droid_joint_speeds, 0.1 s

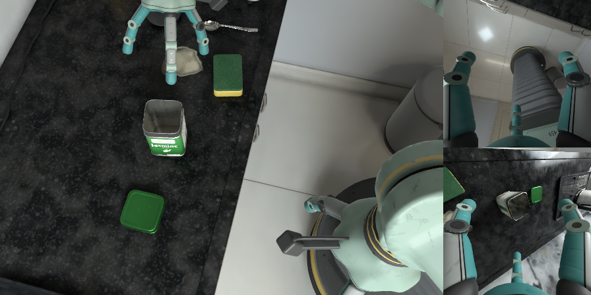R joints 36 71 -7 81 -125 118 133, 471 -528 211, 35 41 -85, 92 4 40, 142, tips 0 -82 147, 71 41 147, -71 41 147. L joints 111 3 -84 83 -113 123 -50, 448 -66 334, 0 0 -100, 0 -100 0, 142, tips 0 82 147, 71 -41 147, -71 -41 147. Torso joints 400. Camera 625 -69 880, -20 -35 -92, -86 51 -1

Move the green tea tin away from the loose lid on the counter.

[0.21, -0.58, -0.12, -0.13, -0.24, -0.09, 0.68, 0.11, 0.000, 0.052, 0.000, -0.042, -0.026, 0.000, 0.042, -0.026, 0.000, 0.00, 0.00, 0.00, -0.01, 0.00, 0.00, -0.01, 0.00, 0.000, 0.000, 0.000, 0.000, 0.000, 0.000, 0.000, 0.000, 0.000, -0.002]
